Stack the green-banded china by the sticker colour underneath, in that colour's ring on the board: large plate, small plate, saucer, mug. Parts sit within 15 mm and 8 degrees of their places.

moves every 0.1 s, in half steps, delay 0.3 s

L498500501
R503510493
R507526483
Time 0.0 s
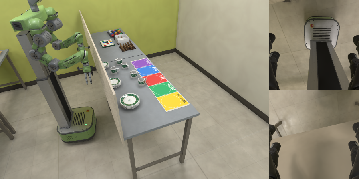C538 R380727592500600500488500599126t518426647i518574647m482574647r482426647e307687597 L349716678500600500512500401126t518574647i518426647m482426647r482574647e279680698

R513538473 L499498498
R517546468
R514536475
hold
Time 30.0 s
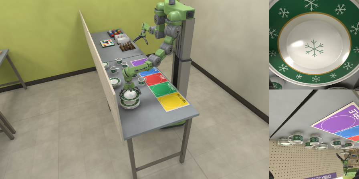C538 R505738809468574441588500452126t518399627i518602628m482602628r482398629e550683773 L478751554501600509403502477126t519592634i518408635m482408635r482592635e536693598

L535470539528498495500
L522482524518498497500
L510492510
Le497478495
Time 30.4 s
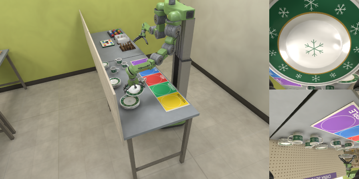C538 R505738809468574441588500452126t518399627i518602628m482602628r482398629e550683773 L487742565503594533404512476126t519592634i518408635m482408635r482592635e541688598

Le496482498
L502498499
hold
hold
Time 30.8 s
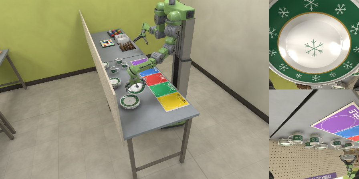C538 R505738809468574441588500452126t518399627i518602628m482602628r482398629e550683773 L490740568504592540404515476126t519592634i518408635m482408635r482592635e542684597

hold
hold
hold
L504496499
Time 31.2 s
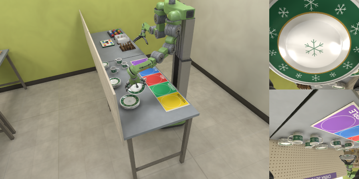C538 R505738809468574441588500452126t518399627i518602628m482602628r482398629e550683773 L490740568504591540404515476126t519592634i518408635m482408635r482592635e542684597

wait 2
L503498500t498491505i501513507m501512507r501486507
hold
B500504504
B500515514
B499530528
B498542539
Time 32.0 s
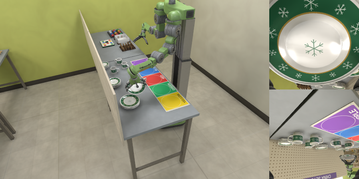C538 R505738809468574441588500452126t518399627i518602628m482602628r482398629e550683773 L490740568504591540404515476126t518592634i518408635m482408635r482591635e543684597

L506504481503500500500 B497547545
B497546543
L504498502 B498537535
B499522521
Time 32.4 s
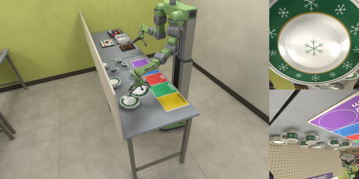C538 R498739793473574438591499458126t518399627i518602628m482602628r482398629e546683759 L501740552501592540406515469126t518592634i518408635m482408635r482591635e551684583

R496508522498500501500
hold
hold
hold
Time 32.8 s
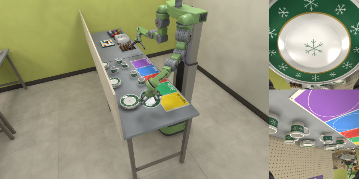C538 R493737762479575437595500468126t518399627i518602628m482602628r482398629e542683739 L522741523496591541410515460126t518592634i518408635m482408635r482591635e567684564

hold
hold
hold
hold
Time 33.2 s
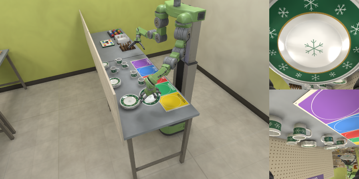C538 R491739768479574436595500468126t518399627i518602628m482602628r482398629e543683739 L519740528498592540410515460126t518592634i518408635m482408635r482591635e566684565

hold
hold
L490500527497500500500e500506520
L481508548496502501500t500491505i500514508m500511506e502516540
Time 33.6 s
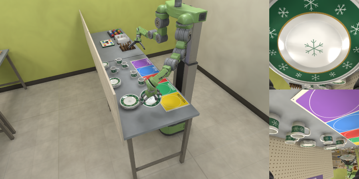C538 R492737765479575437595501468126t518399627i518602628m482602628r482398629e543683739 L521741525497591541410515460126t518592634i518408635m482408635r482591635e566684564

L473514569493502500500e502528555
L467514581490502500500e504532561
L461514590490502500500
L460516595491502501500
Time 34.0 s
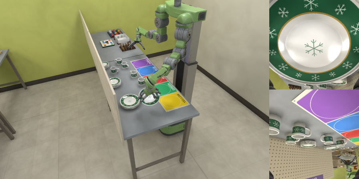C538 R492738766479574437595500468126t518399627i518602628m482602628r482398629e543683739 L517742533497592538409514460126t518592634i518408635m482408635r482591635e567687572

L462518598491502501500
L471518600490504500500
L485520599487504499500
L502522599487504499500
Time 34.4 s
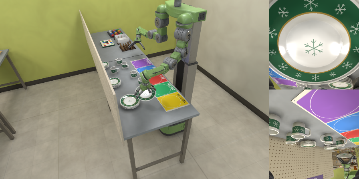C538 R492738766479574437595500468126t518399627i518602628m482602628r482398629e543683739 L509745553498595530409510460126t518592634i518408635m482408635r482591635e568695585

L529524595488504501500
L552524586487504502500
L571524572487504499500
L585522557489502498500
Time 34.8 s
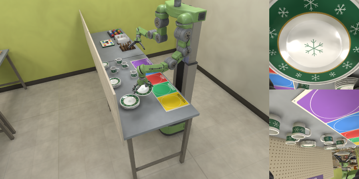C538 R492738766479574437595500468126t518399627i518602628m482602628r482398629e543683739 L506750572499598522408508462126t518592634i518408635m482408635r482591635e573701595

L593518544490502500500
L597518536490504500500
L599518532492504499500
L601520531490502497500
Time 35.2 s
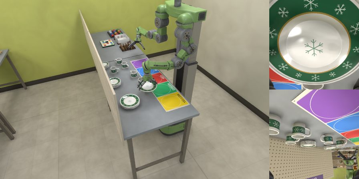C538 R492738766479574437595500468126t518399627i518602628m482602628r482398629e543683739 L520755588499599512407504463126t518592634i518408635m482408635r482591635e592706607

L591526528490502497500
L579534524493502497500
L552544514497502500500
L526550506
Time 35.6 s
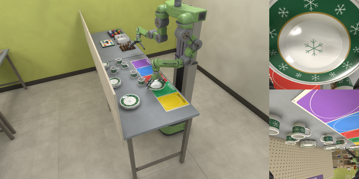C538 R492738766479574437595500468126t518399627i518602628m482602628r482398629e543683739 L544760596500600502406500465126t518592634i518408635m482408635r482591635e620705614

L508542501499500498500
L502530499t500494503i500511506m500508504r500490505
L500516500t500498501i500504502m500503502r500497502
Lt500501500i500499500m500499500r500501500e504520502
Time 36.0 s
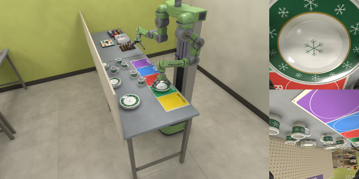C538 R492738766479574437595500468126t518399627i518602628m482602628r482398629e543683739 L553769599500600500406500466126t518592634i518408635m482407635r482591636e628705616

Lt500501499i500498499m500499499r500501499e503516500
Lt500502498i500498499m500498499r500502499
Lt500503497i500497498m500497498r500502498
L500500497t500506495i500494496m500494496r500508495
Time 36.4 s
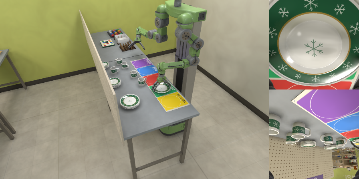C538 R492738766479574437595500468126t518399627i518602628m482602628r482398629e543683739 L553773599500600499406500466126t519593634i518406634m482406634r482593635e628708615

Lt500506495i500494496m500494496r500509494
Li500495497r500507496
Li500497498r500503498
hold
